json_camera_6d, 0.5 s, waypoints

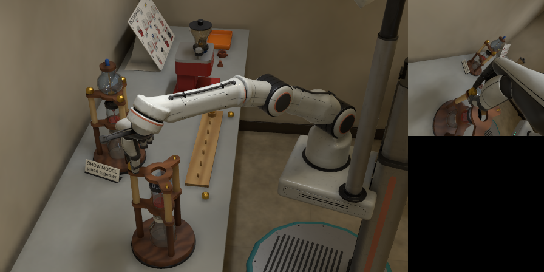R -207 76 1447, -1 78 63, -40 -58 71, 12, tips 21 42 177, 22 88 178, 10 63 99, -14 59 88, -30 57 80. Base. Camera 1244, -1 -81 -59
{"arm": {"position": [-0.207, 0.076, 1.447], "rotation": [-0.919, 0.243, -0.311, -0.395, -0.577, 0.715], "gripper": 0.012, "thumb": [0.021, 0.042, 0.177], "index": [0.022, 0.088, 0.178], "middle": [0.010, 0.063, 0.099], "ring": [-0.014, 0.059, 0.088], "little": [-0.030, 0.057, 0.080]}, "base": [0.000, 0.000, 0.000]}

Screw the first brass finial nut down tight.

{"arm": {"position": [-0.208, 0.076, 1.447], "rotation": [-0.919, 0.242, -0.311, -0.394, -0.577, 0.715], "gripper": 0.004, "thumb": [0.002, 0.049, 0.177], "index": [0.041, 0.081, 0.178], "middle": [0.010, 0.063, 0.098], "ring": [-0.014, 0.059, 0.088], "little": [-0.030, 0.057, 0.079]}, "base": [0.000, 0.000, 0.000]}
